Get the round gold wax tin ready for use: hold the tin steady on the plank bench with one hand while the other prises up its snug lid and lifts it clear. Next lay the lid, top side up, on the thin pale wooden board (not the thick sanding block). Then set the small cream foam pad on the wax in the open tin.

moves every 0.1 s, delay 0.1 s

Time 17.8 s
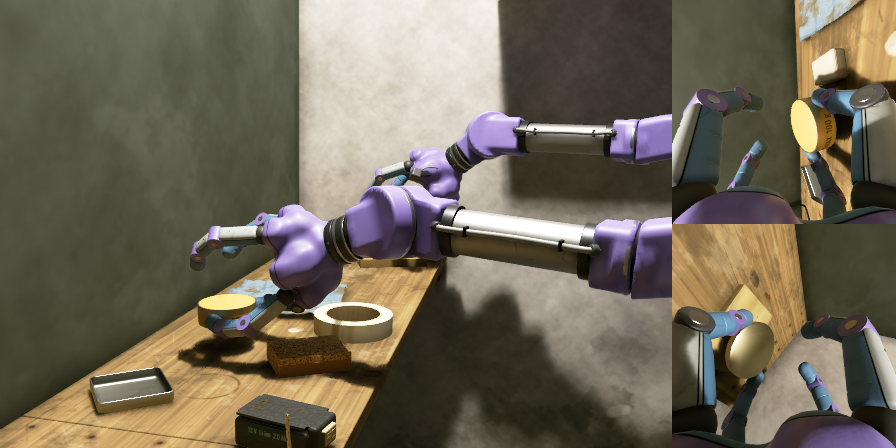C510 R528561623434562543506447585095t500431679i546500675m500546676r433505679 L459565488416539539555565553095t500563678i551500677m500449677r437497679

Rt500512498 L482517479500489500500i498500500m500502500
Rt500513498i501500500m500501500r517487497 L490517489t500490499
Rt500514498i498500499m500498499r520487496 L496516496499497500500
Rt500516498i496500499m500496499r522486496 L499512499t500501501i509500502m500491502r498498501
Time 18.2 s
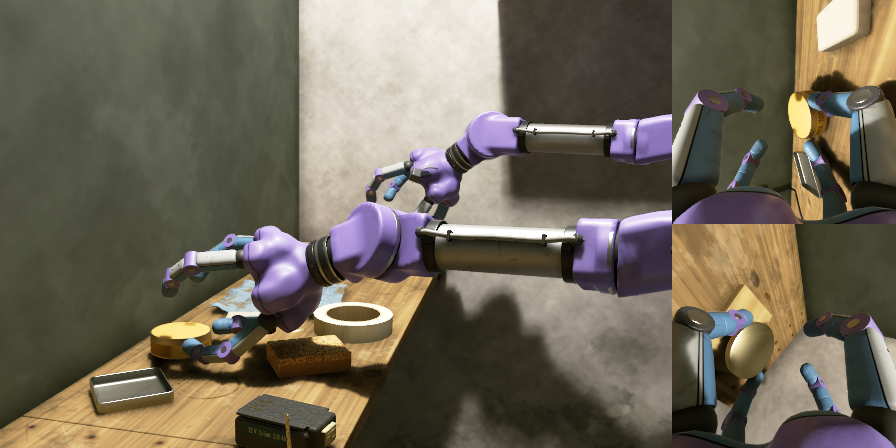C510 R528561623434562543506447585099t500431679i549500676m500550676r433505679 L452571480412538529547565559085t500555678i550500677m500450677r446504677

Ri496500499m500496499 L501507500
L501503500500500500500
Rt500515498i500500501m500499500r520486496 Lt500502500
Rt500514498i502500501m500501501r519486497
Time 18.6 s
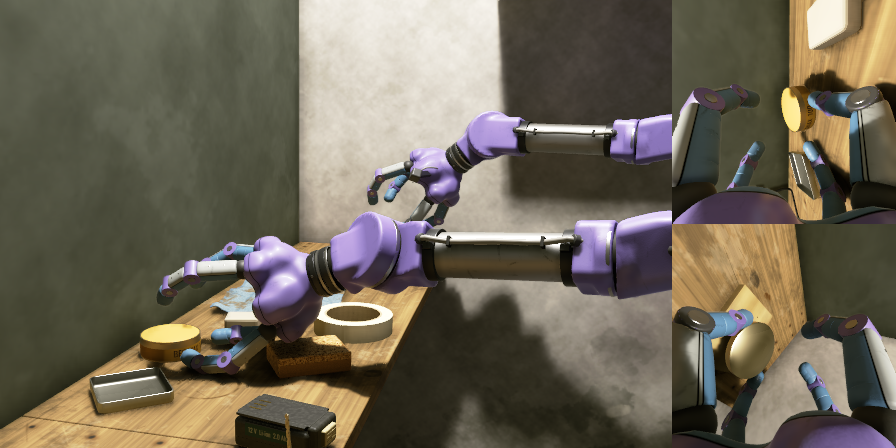C510 R528561623434562543506447585095t500431679i545500675m500546675r433505679 L452574480412538528547565559096t500558679i558500679m500442679r442500679

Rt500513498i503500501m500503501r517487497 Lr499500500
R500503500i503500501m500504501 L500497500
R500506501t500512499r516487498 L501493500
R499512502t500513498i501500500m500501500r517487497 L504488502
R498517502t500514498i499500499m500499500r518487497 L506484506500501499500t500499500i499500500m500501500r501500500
